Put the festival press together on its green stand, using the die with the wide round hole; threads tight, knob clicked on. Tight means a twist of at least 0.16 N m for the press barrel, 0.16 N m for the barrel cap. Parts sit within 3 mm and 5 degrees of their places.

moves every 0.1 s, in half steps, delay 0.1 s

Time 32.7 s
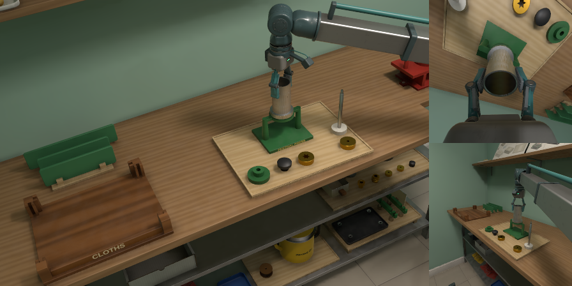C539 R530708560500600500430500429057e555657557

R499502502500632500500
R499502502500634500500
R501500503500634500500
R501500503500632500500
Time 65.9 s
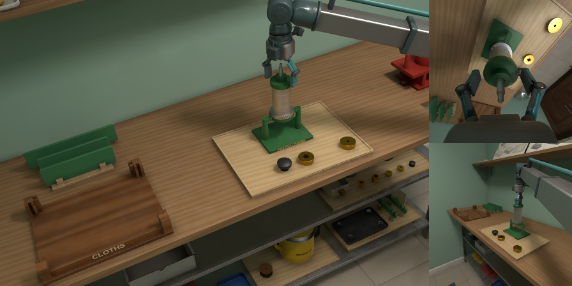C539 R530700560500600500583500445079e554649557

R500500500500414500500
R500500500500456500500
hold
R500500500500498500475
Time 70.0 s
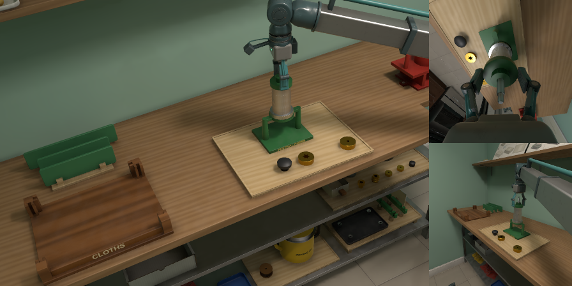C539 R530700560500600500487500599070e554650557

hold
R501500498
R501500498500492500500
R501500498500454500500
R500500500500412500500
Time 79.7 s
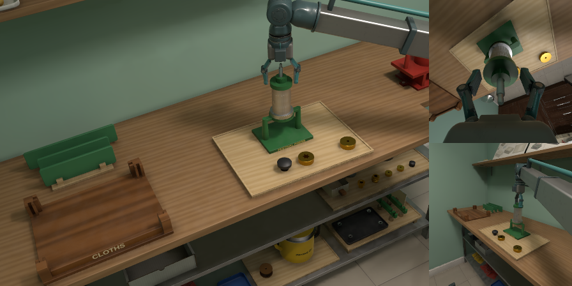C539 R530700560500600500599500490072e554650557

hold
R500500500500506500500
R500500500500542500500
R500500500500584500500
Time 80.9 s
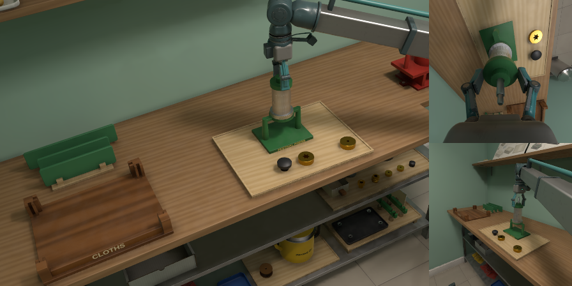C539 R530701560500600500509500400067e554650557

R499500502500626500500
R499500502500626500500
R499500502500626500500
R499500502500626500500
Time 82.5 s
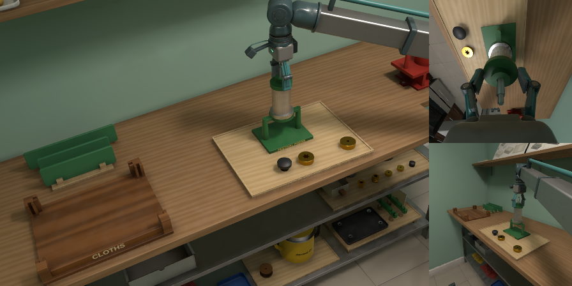C539 R530701560500600500473500596068e554650557

R500500500500512500500
hold
hold
R499500502500504500517
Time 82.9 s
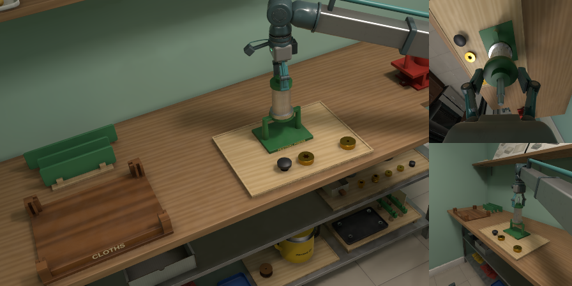C539 R530701560500600500484500599067e554650557

hold
hold
hold
R501500498
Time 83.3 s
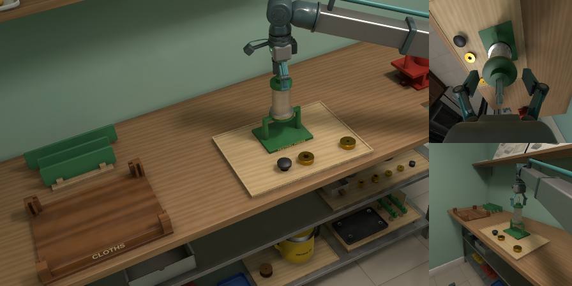C539 R530701561500600500486500599084e554650557

hold
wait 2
R500478500500498500500
R499450497
R499414490500496500500
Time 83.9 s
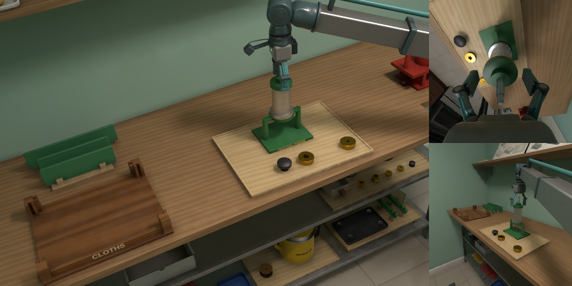C539 R530700560500600500486500599084e554649557

R499392477500494500500
R498392451500492500500
R497410423500492500478
R493452396500492500500
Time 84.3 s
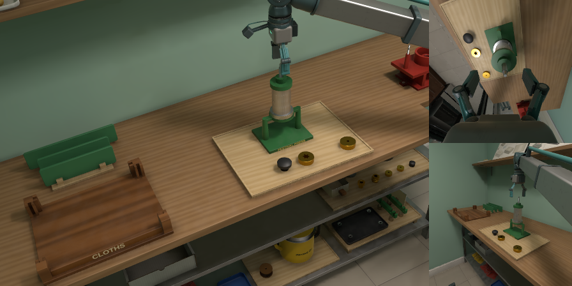C539 R530683557500600500483500598084e553634554

R494496382500492500500
R493542384500492500500
R493572396500492500500
R495598415498492499500
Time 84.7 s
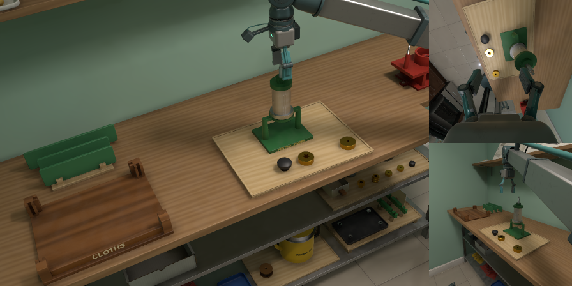C539 R529679537500600500478499597068e552631536

R496612434498492499500
R498624451498492499500
R499628465500492500500
R500630475499492502500
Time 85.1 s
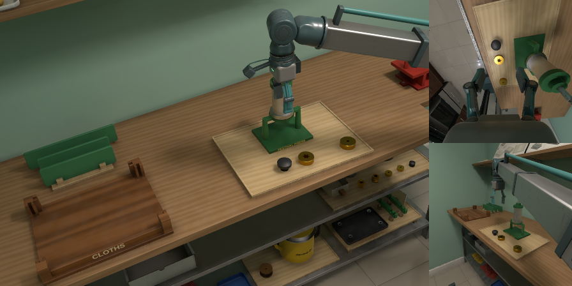C539 R528698524500600500473500596062e552648525

R500632484499492502500
R499632490500494500500
R498630495500494500500
R499608497500494500500
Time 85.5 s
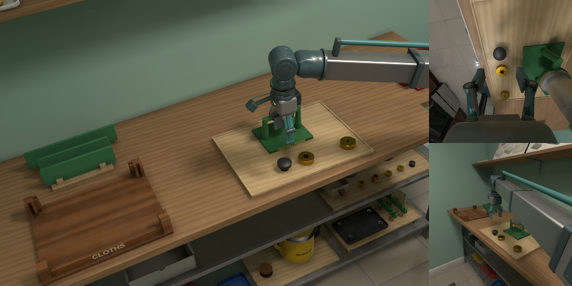C539 R528722520500600500469500595062e552669522

R503582499
R502546501
hold
hold
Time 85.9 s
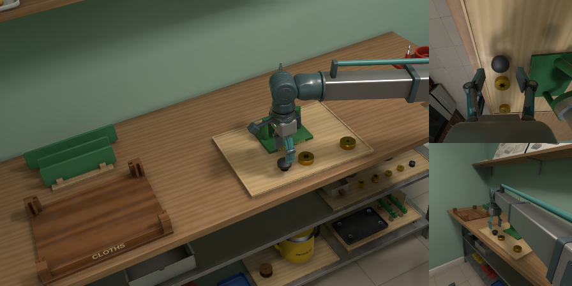C539 R528738520500600500466500594062e553683521

hold
R500516500
R500534500
R500544500
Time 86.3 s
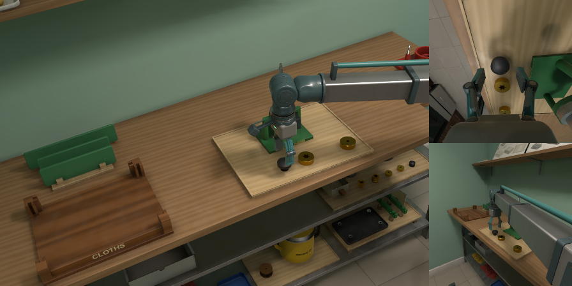C539 R528740520500600500466500594062e553685521

R498542499
R500532500
R500524500
R500516500
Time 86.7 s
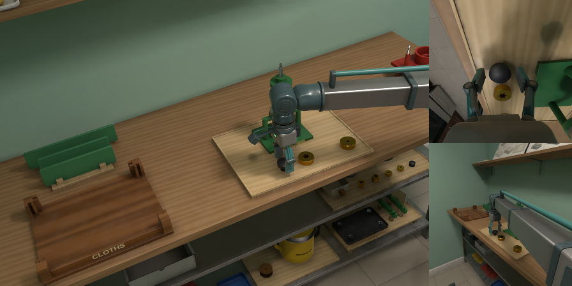C539 R528747520500600500466500594062e553691521

R500510500
R500506500
hold
R500500500500498500467
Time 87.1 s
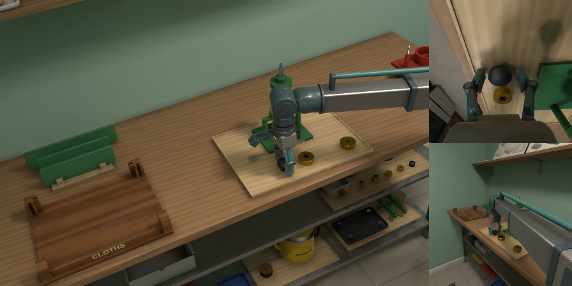C539 R528749520500600500466500594062e553693521

hold
hold
hold
hold
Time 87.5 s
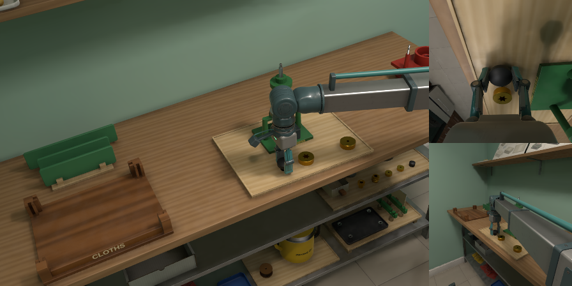C539 R528749520500600500465500594042e553693521

hold
hold
hold
R500476500
R500448500
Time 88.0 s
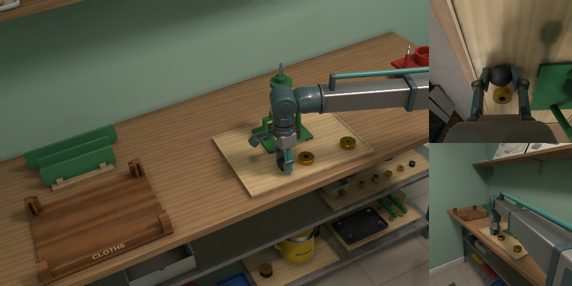C539 R528749520500600500465500594042e553693521

R501410503
R502386505
R500370509
R500364512
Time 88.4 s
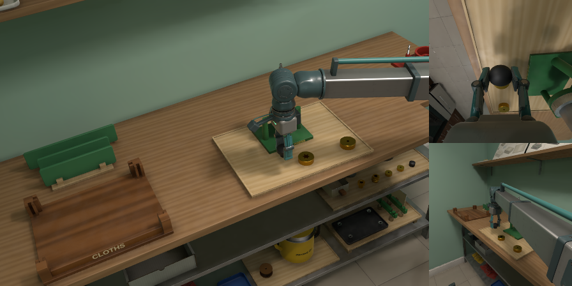C539 R528733521500600500465500594042e553681522

R502364517
R502366522
R501368530
R501370539
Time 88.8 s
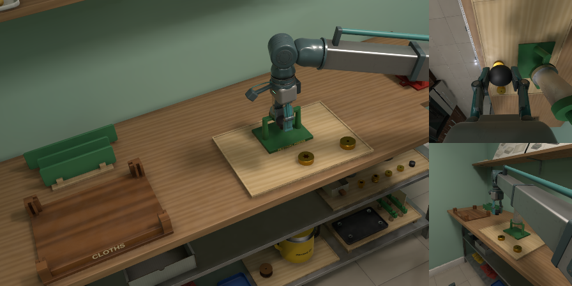C539 R528709524500600500465500594042e552660524

R503374552
R504382564
R506394581
R506410597
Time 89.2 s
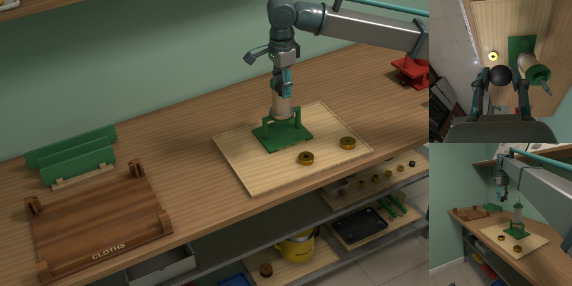C539 R529686533500600500465500594042e552639532

R506434613
R507458620
R506490601
R506512572
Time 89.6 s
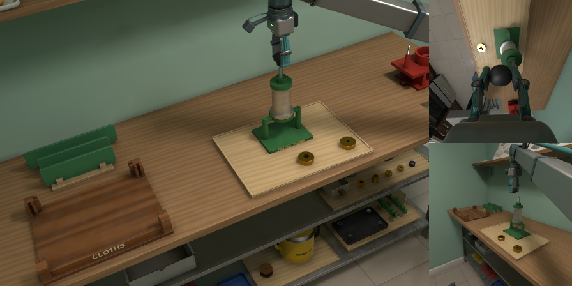C539 R530675553500600500465500594042e553627549

R502518538
hold
hold
hold
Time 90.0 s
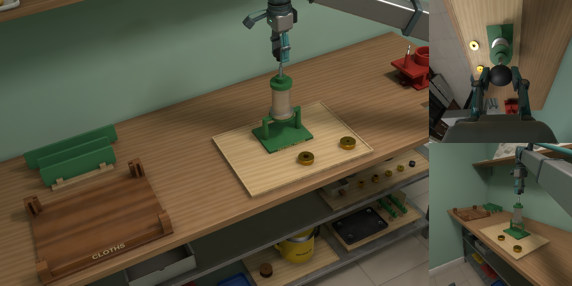C539 R530677560500600500465500594042e553629557

hold
R500510500
R502520501
R502528501
R500528500
